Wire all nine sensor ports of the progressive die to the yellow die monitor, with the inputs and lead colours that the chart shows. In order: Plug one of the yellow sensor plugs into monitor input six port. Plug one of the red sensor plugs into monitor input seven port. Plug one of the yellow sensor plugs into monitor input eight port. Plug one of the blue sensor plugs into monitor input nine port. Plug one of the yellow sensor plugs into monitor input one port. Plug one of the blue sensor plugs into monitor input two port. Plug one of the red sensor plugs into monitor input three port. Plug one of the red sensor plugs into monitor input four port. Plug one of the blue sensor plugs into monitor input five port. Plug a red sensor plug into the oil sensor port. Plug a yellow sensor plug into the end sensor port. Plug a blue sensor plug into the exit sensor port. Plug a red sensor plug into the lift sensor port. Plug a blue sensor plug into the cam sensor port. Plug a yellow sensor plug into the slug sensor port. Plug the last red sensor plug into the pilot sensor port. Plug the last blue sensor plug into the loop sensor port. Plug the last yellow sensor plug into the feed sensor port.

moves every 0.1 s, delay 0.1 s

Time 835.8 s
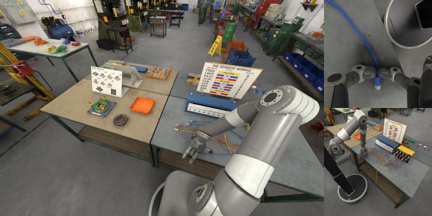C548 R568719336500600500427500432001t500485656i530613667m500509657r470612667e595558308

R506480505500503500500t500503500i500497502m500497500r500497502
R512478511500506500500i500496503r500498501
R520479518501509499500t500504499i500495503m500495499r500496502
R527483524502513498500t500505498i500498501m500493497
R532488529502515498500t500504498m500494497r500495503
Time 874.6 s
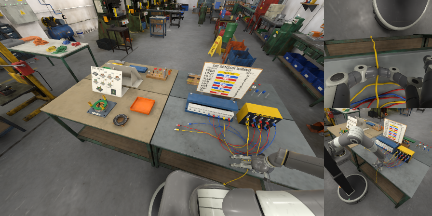C548 R653713302488599506409487540000t500488657i530608670m500508660r470607670e628566248

R498491506i500492505r500492505
R498494505500501500500i500493503r500494503
R499497503i500497502
Ri500497501r500498501
Ri500497501r500497501
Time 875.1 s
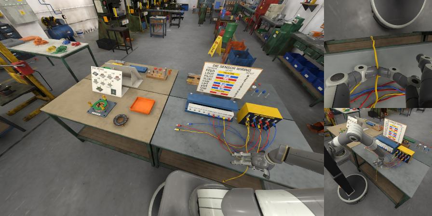C548 R652709304488599506411487543000t500488657i530599675m500508660r470597675e626564249

Ri500499500
Ri500498501
hold
hold
Ri500499500
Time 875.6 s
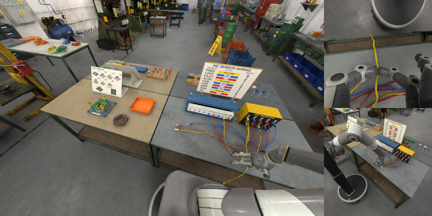C548 R652709304488599506411487543000t500488657i530595676m500508660r470594676e626564249

hold
hold
hold
hold
hold
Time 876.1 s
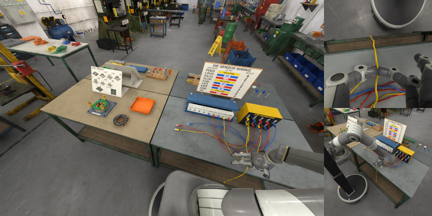C548 R652709304488599506411487543000t500488657i530594676m500508660r470594676e626564249

hold
hold
hold
hold
hold
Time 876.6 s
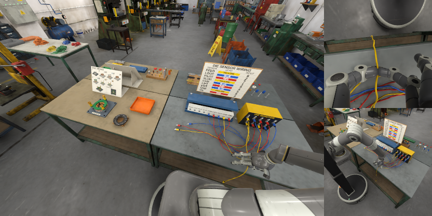C548 R652709304488599506411487543000t500488657i530594676m500508660r470594676e626564249

hold
hold
hold
hold
hold
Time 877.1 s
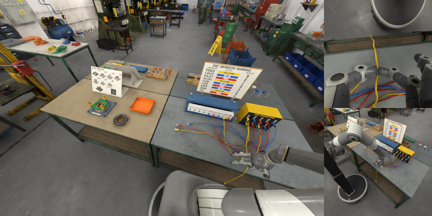C548 R652709304488599506411487543000t500488657i530594676m500508660r470594676e626564249

hold
hold
hold
hold
hold
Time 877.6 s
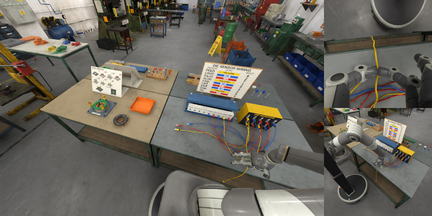C548 R652709304488599506411487543000t500488657i530594676m500508660r470594676e626564249

hold
hold
hold
hold
hold
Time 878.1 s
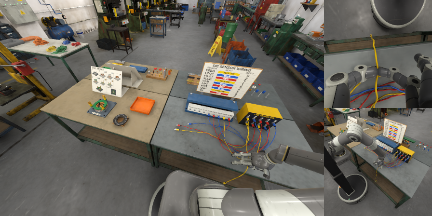C548 R652709304488599506411487543000t500488657i530594676m500508660r470594676e626564249

hold
hold
hold
hold
hold
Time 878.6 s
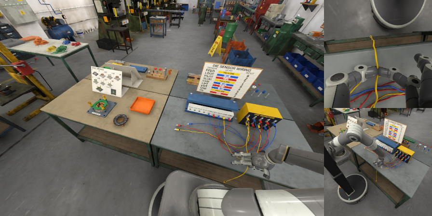C548 R652709304488599506411487543000t500488657i530594676m500508660r470594676e626564249

hold
hold
hold
hold
hold
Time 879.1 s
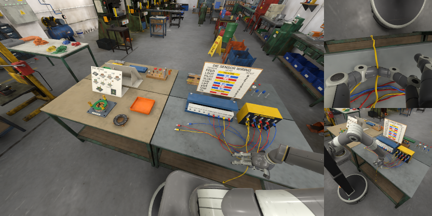C548 R652709304488599506411487543000t500488657i530594676m500508660r470594676e626564249

hold
hold
hold
hold
hold
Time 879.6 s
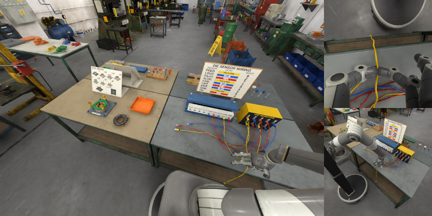C548 R652709304488599506411487543000t500488657i530594676m500508660r470594676e626564249

hold
hold
hold
hold
hold
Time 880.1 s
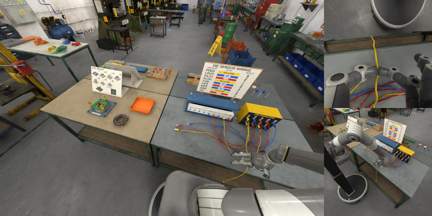C548 R652709304488599506411487543000t500488657i530594676m500508660r470594676e626564249

hold
hold
hold
hold
hold
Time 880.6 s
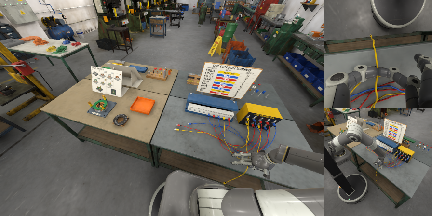C548 R652709304488599506411487543000t500488657i530594676m500508660r470594676e626564249

hold
hold
hold
R497498502500501500500
R494496505
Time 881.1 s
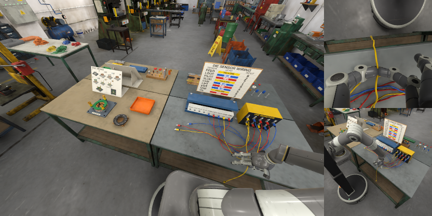C548 R652709305488599506411487543000t500488657i530594676m500508660r470594676e626563249

R490493510500502500500
R487490514500503500500e495493504
R481487518500503501500e493490507
R478484521500504501500e490487511
R475482525500504500500
